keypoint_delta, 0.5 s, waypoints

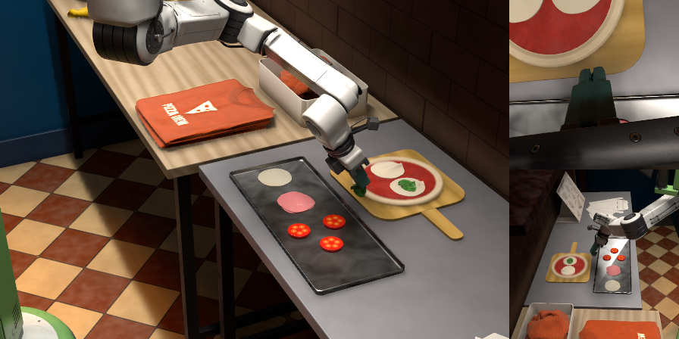R 237 1043 1672, 44 87 23, 47 0 -88, 2. Base. Camera 1128, -1 52 86, 100 1 0

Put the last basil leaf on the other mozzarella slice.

R541505643509496501510497492 B500500500
